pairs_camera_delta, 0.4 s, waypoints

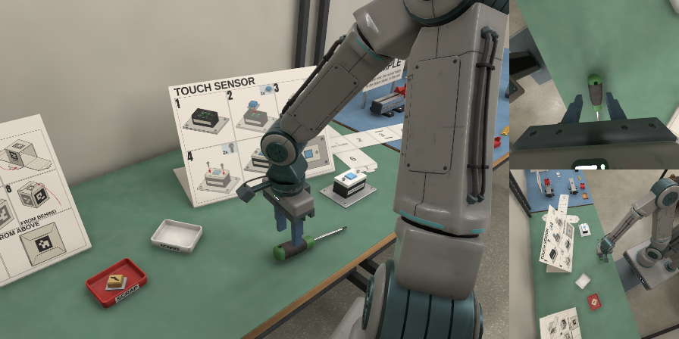R 71 131 847, 8 81 58, -52 -46 71, 43. Base. Camera 636, 2 -84 -54

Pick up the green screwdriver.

position x=-6 y=+38 z=+27 rotation rx=+14.0 ry=+13.2 rz=-18.8 | base forward=+0 left=+0 turn_left=+0.0
